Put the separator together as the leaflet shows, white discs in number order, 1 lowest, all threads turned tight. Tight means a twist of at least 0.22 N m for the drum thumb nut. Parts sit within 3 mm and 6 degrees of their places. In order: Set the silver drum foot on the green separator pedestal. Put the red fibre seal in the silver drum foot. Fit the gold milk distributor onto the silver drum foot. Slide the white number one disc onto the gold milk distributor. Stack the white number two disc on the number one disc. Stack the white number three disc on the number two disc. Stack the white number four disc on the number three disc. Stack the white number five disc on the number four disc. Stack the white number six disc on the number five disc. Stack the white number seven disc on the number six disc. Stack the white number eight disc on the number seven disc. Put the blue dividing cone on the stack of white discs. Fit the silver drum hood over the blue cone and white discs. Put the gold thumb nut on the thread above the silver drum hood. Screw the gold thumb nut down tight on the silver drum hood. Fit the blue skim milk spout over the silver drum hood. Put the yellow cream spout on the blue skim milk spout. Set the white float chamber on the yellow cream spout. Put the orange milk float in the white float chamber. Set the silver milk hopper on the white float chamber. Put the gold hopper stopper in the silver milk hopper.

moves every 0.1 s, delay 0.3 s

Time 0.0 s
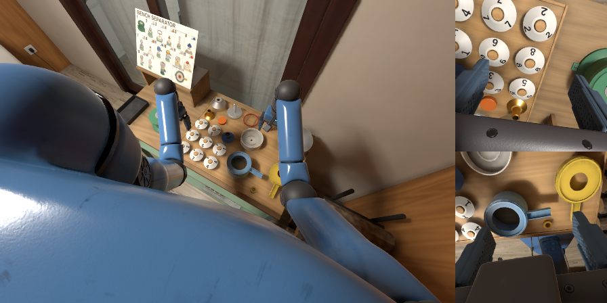C563 R547664355500600500589500455094e551630279 L442683379500600500411500545094e453644302

hold
B500502500
B500506500
B501513499
B502519498
B502526498
B502531498
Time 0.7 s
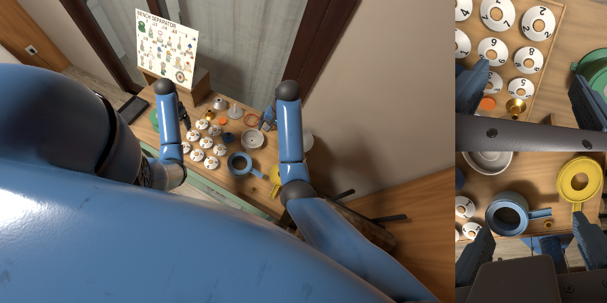C563 R546664355500600500589500455094e550630280 L442682379500600500411500545094e452644303

R498500501 L498501501 B503536498
B503541498
B503545497
B504548496
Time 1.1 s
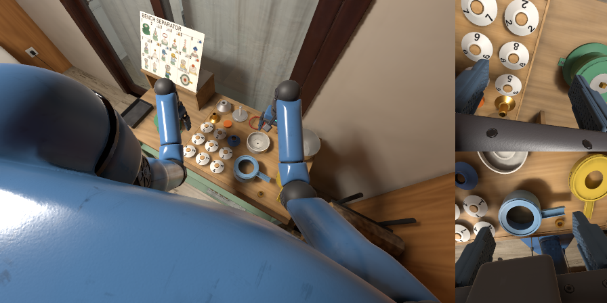C563 R546664355500600500589500455094e552630278 L442683379500600500411500545094e454644301

B504552497
B504555497
B504556496
B505558496
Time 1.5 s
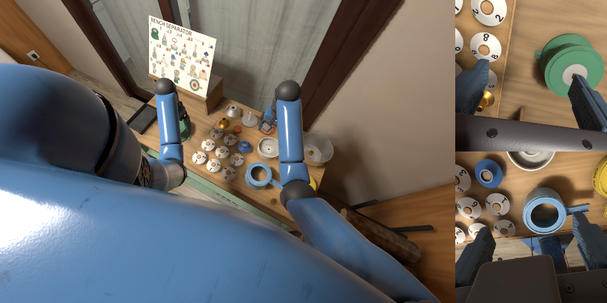C563 R547663355500600500589500455094e553630278 L442682379500600500411500545094e455644301

B505558496
B504558496
B504557496
B504556497
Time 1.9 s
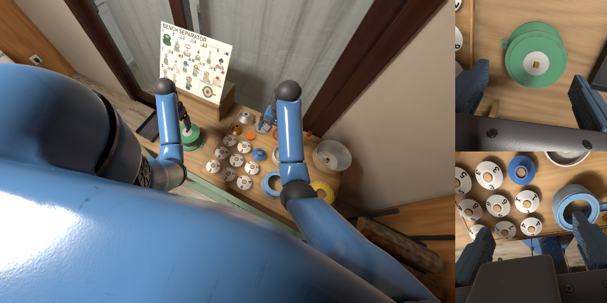C563 R547664355500600500589500455094e553630278 L442683379500600500411500545094e456644301

B504553497
B504551497
B504547497
B503543497
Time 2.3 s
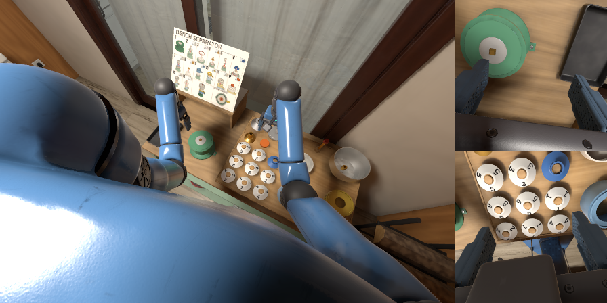C563 R547664355500600500589500455094e553630278 L442683379500600500411500545094e455644301

B503538497
B502534498
B502528498
B501522498
